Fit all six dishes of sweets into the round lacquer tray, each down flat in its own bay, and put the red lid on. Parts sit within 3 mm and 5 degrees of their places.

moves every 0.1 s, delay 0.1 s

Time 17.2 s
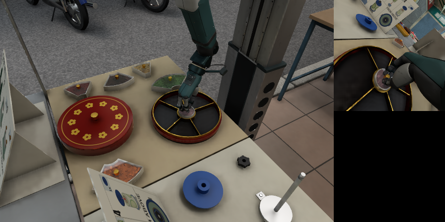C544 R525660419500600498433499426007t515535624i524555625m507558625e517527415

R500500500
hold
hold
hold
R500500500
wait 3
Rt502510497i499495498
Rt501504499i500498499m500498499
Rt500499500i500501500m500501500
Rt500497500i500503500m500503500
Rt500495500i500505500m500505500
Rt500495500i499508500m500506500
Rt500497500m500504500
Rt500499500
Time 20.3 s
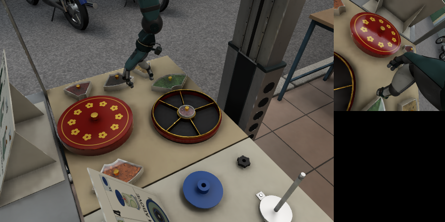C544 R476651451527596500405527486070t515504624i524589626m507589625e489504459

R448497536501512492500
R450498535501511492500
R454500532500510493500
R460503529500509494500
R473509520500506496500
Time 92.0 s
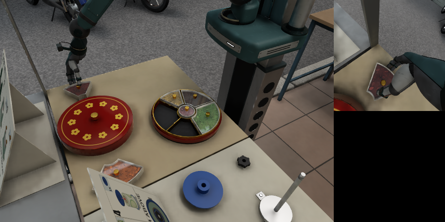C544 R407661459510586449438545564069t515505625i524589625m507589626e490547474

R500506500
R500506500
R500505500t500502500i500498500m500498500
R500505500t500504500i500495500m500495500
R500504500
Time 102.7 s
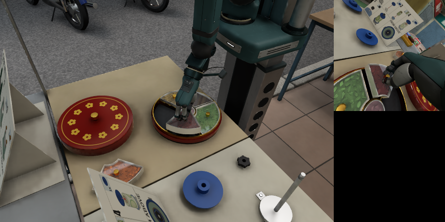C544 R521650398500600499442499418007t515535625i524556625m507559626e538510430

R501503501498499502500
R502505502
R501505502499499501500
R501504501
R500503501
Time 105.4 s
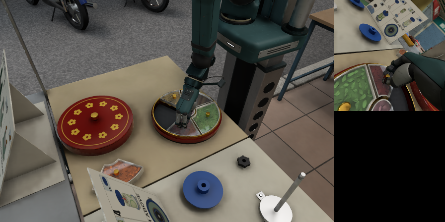C544 R521660398498600497444496417007t515535625i524556625m507558626e533520422

hold
Rt500511497i499496499m499493497
Rt500504499i500499500m500498499
Rt500499500i500501500m500501500
Rt500497500i500503500m500503500
Rt500495500i500505500m500504500
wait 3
R499498500t500494500i500505500m500505500
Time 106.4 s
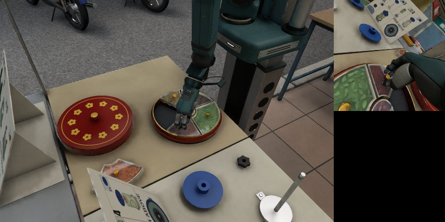C544 R521660398498600497444496417017t515530625i524562626m507563626e533520422

R496490497500502499500t501481499i500517500m500516499
R490482492500504497500t501471499i500527500m500527499
R476481482499510493500t500475500i500527500m500523500
R461486472499517489500m500516500
R451491465500520487500
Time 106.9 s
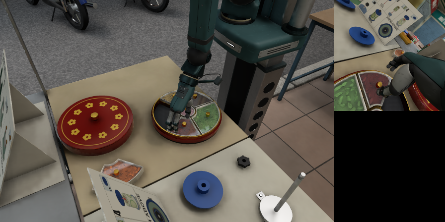C544 R515654393504600496435500424071t515503625i524589626m507589626e535514427

R448494462500521486500
R448495462499522487500
R447496463499522487500
R447496463500521488500
R447496463500521488500
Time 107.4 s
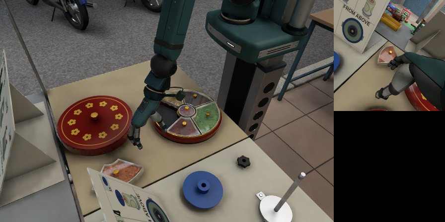C544 R490651373526596490414518453079t515500625i524594626m507593626e528518428

R448496463500521489500
R449496464500520489500
R452499467500519490500
R458503470500517492500
R472510480500511495500
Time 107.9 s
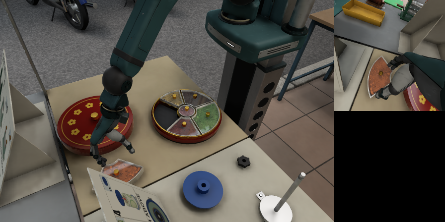C544 R465650354539590479408537486079t515500625i524594626m507593626e519534423

R485514490500506498500
R494511497499502500500
hold
hold
hold
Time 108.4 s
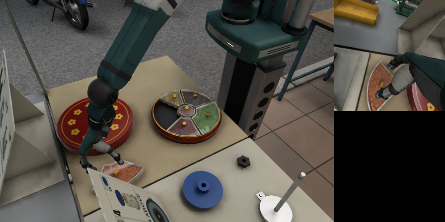C544 R460654350541588476409540493079t515500625i524594626m507593626e515546420

R500501500
R500503501
R500505501
R500506501
R500507500
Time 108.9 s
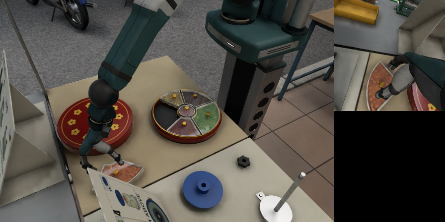C544 R459656350540588476409540493079t515500625i524594626m507593626e515547420

R500507500
R500506500
R499505500
R499505500
R500506500
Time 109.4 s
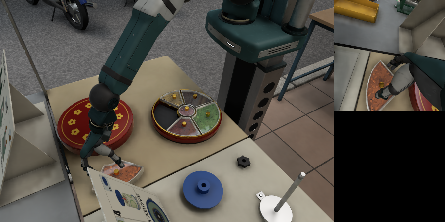C544 R459659350541588476409540493079t515500625i524594626m507593626e514549420

R500507501
R500507501
R500506500
R500505500
R500506500
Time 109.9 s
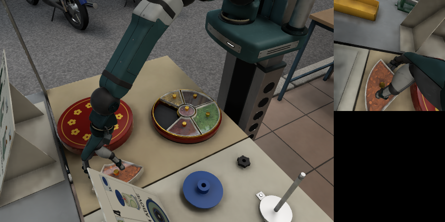C544 R459662350541588476409540493079t515500625i524594626m507593626e514551419

R500506500
R500506500t500503500i500496500m500496500
R500504500
R500503500m500496500
Rt500503500i500501500m500495500
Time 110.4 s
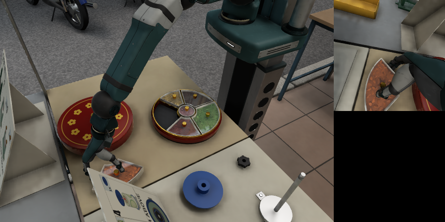C544 R459665350540588476409540493073t515502625i524591626m507590626e513554419

Rm500495500
Rt500503500m500495500
Rt500503500m500500499
Rt500499500m500499500
Rt500503500i499498500m500497499
Rt500505500i499497500m500495499
Rt500506500
R500499499501497500500t500506500i500497500
R500499497504491500500t500506500m500495500
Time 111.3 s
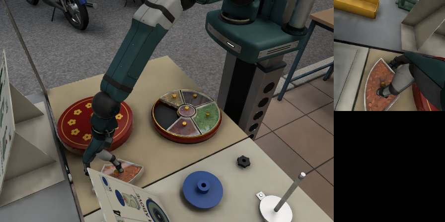C544 R459665350540588476409540493067t515505625i523590626m507585625e513554419

R500500494506482501500t500506500
R501500492508474502500i500497500
R502500491509469503500t500507500
R504500490508468503500
R504500492507473503500
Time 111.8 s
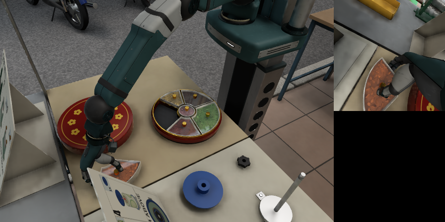C544 R459665348542591501414540467066t515505625i524589625m507584625e513562417

R504500494504480502500
R503501497502488501500t500503500i500499500m500498500
R502500498501495501500t500499500i500499500m500501500
Rt500498500i500502500m500502500
Rt500496500i500504500m500504500
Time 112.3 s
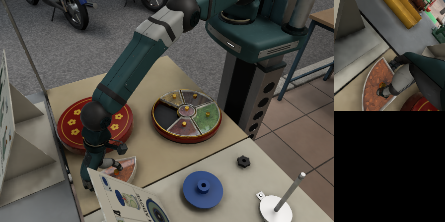C544 R461665347535592519427539444067t515505625i524590625m506584625e515568415

hold
Rt500498500i500502500m500505500
Ri500499500m500505500
Ri500499500
R500493500
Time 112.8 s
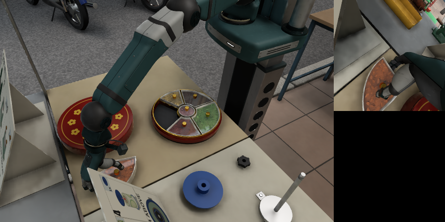C544 R461665346535592519427540445076t515501625i524593625m507591625e515568415

R500480501
R499470502498507499500t500502500i500498500m500498500
R498470506495520498500t500506501i500496501m500496500
R497480508493526498500t500502500i500498500m500499500
R498493508493523498500t500499500i500501500m500501500
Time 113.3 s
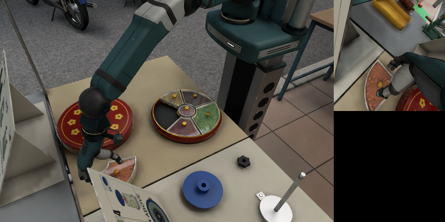C544 R460654347539592508419538456071t515504625i524590626m507590625e515557417

R499502505496515498500
hold
hold
hold
hold
R500501500500499501500
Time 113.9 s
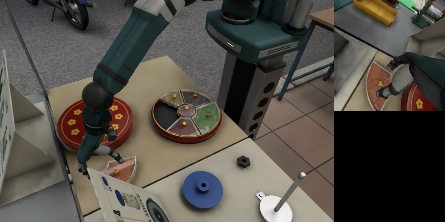C544 R460654349541591497413538469074t515502625i524592625m507591625e515551418

R500504499500497501500
R500505499501496501500
R500506499501496500500
R501506500501497500500
R501506500
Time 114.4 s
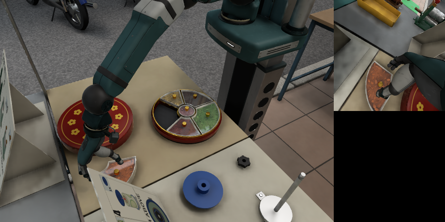C544 R460657348540591500414538465074t515502625i524592625m507591625e515553418

R500505500
R500506500
R500506500
R500506500
R500506500
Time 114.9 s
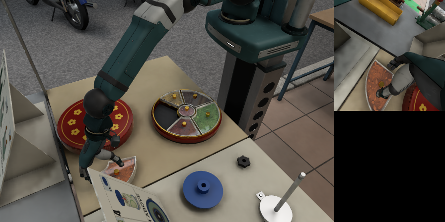C544 R460659348540592500414538465074t515502625i524592625m507591625e514555418

R500506500
R500505500
R500505500
R500505500
R500506501
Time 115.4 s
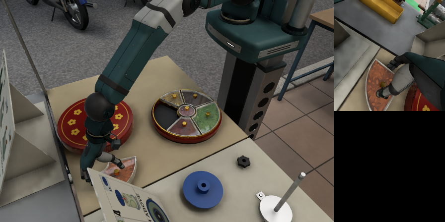C544 R460662348540592500414538465074t515502625i524592625m507591625e514558417

R500506501
R500506500
R500505500t500503500i500495500m500495500
R500504500
Rm500495500
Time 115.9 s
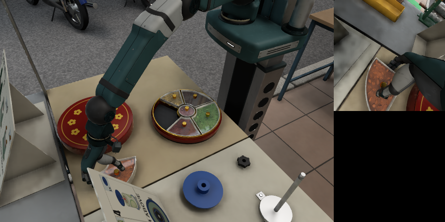C544 R460665348540592501414538465071t515503625i524589625m507589625e514560417

R500501500t500503500i500495500m500495500
Rt500503500i500495500m500495500
Rt500503500m500500499
Rt500501500i501500500m500499500
Rt500506500i500499500m500498500
Rt500507500i500498500m500496500
Ri499496500
Rt501507500m500496499
R499500501500503499500m500495499
R498500503499510497500i500496500
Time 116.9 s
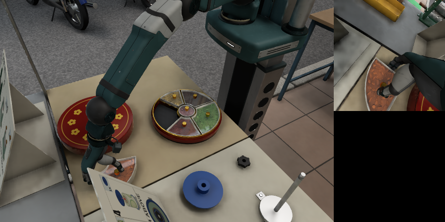C544 R460666348540592500414538465063t515506625i524585625m507585625e514560417

R497499506499519494500t500507500m500496500
R497498508499527492500
R498498510500533490500
R498497511501535489500
R499497511502535489500
